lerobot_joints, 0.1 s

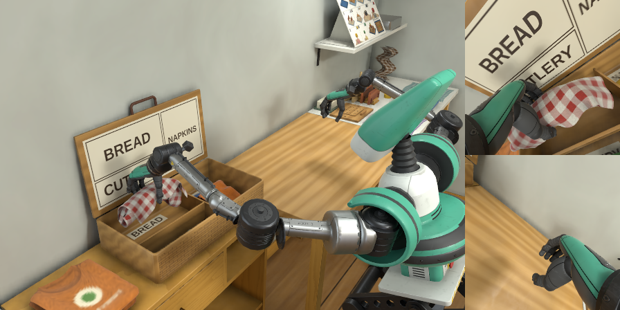R joints 114 91 -74 102 88 -72 10, 530 -467 1000, 9 0 -100, 100 2 9, 41, tips 15 19 124, 21 75 125, 4 75 125, -12 75 122, -28 77 109. L joints 113 45 -81 56 80 -64 10, 749 355 967, 8 -1 -100, -100 4 -8, 62, tips 15 -2 124, 21 -80 125, 4 -78 126, -13 -75 122, -28 -90 109. Torso joints 136. Base. Camera -155 1133 1712, 53 -71 -46, -80 -60 0
{"right_j1.pos": 114.2, "right_j2.pos": 91.2, "right_j3.pos": -74.0, "right_j4.pos": 101.5, "right_j5.pos": 87.6, "right_j6.pos": -72.1, "right_j7.pos": 9.7, "right_grip.pos": 42, "right_thumb_x.pos": 15.0, "right_thumb_y.pos": 19.2, "right_thumb_z.pos": 124.4, "right_index_x.pos": 20.8, "right_index_y.pos": 74.6, "right_index_z.pos": 125.0, "right_middle_x.pos": 3.7, "right_middle_y.pos": 74.9, "right_middle_z.pos": 125.1, "right_ring_x.pos": -12.2, "right_ring_y.pos": 74.7, "right_ring_z.pos": 121.8, "right_little_x.pos": -27.6, "right_little_y.pos": 77.1, "right_little_z.pos": 109.1, "left_j1.pos": 113.1, "left_j2.pos": 44.9, "left_j3.pos": -80.7, "left_j4.pos": 55.9, "left_j5.pos": 79.8, "left_j6.pos": -63.9, "left_j7.pos": 9.7, "left_grip.pos": 65, "left_thumb_x.pos": 15.4, "left_thumb_y.pos": -1.7, "left_thumb_z.pos": 124.4, "left_index_x.pos": 20.9, "left_index_y.pos": -79.9, "left_index_z.pos": 125.2, "left_middle_x.pos": 3.8, "left_middle_y.pos": -78.3, "left_middle_z.pos": 125.5, "left_ring_x.pos": -12.8, "left_ring_y.pos": -75.1, "left_ring_z.pos": 121.9, "left_little_x.pos": -27.8, "left_little_y.pos": -90.1, "left_little_z.pos": 108.9, "t1.pos": 135.5, "forward.pos": 0.0, "left.pos": 0.0, "turn_left.pos": 0.0}

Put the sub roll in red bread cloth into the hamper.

{"right_j1.pos": 114.0, "right_j2.pos": 91.3, "right_j3.pos": -74.2, "right_j4.pos": 101.5, "right_j5.pos": 87.6, "right_j6.pos": -71.9, "right_j7.pos": 9.7, "right_grip.pos": 43, "right_thumb_x.pos": 15.0, "right_thumb_y.pos": 19.3, "right_thumb_z.pos": 124.4, "right_index_x.pos": 20.8, "right_index_y.pos": 74.6, "right_index_z.pos": 124.9, "right_middle_x.pos": 4.1, "right_middle_y.pos": 75.2, "right_middle_z.pos": 125.4, "right_ring_x.pos": -12.6, "right_ring_y.pos": 74.8, "right_ring_z.pos": 122.1, "right_little_x.pos": -27.5, "right_little_y.pos": 77.1, "right_little_z.pos": 109.1, "left_j1.pos": 111.9, "left_j2.pos": 44.7, "left_j3.pos": -82.3, "left_j4.pos": 55.3, "left_j5.pos": 80.7, "left_j6.pos": -61.4, "left_j7.pos": 9.4, "left_grip.pos": 50, "left_thumb_x.pos": 15.0, "left_thumb_y.pos": -11.1, "left_thumb_z.pos": 124.9, "left_index_x.pos": 20.9, "left_index_y.pos": -75.6, "left_index_z.pos": 125.6, "left_middle_x.pos": 3.9, "left_middle_y.pos": -76.0, "left_middle_z.pos": 125.2, "left_ring_x.pos": -12.7, "left_ring_y.pos": -73.5, "left_ring_z.pos": 121.6, "left_little_x.pos": -27.8, "left_little_y.pos": -90.2, "left_little_z.pos": 109.0, "t1.pos": 136.4, "forward.pos": -0.1, "left.pos": 0.0, "turn_left.pos": 0.0}
